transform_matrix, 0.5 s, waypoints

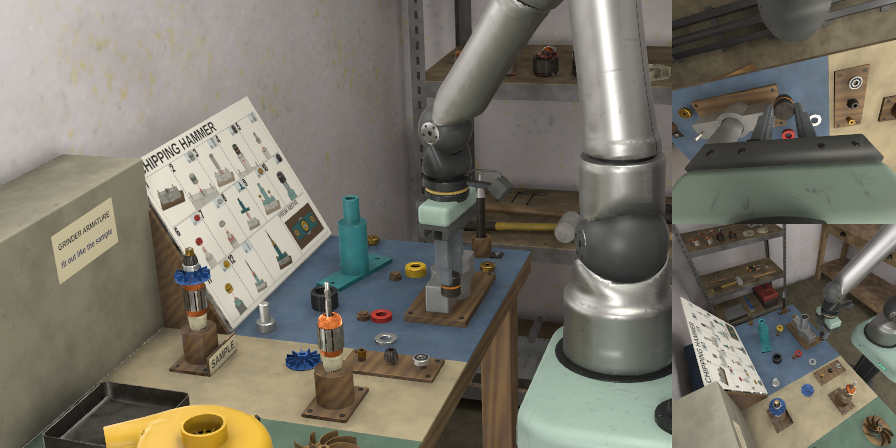R 304 -120 97, 0 0 -100, 12 99 0, 29. Camera -136 1357 757, 36 -86 -35, -93 -36 -7
matrix: -0.993 0.120 0.002 0.304 0.120 0.993 -0.004 -0.120 -0.003 -0.004 -1.000 0.097; gripper: 0.029

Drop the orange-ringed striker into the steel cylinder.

matrix: -0.999 0.038 -0.001 0.322 0.038 0.999 0.003 -0.184 0.001 0.003 -1.000 0.180; gripper: 0.000
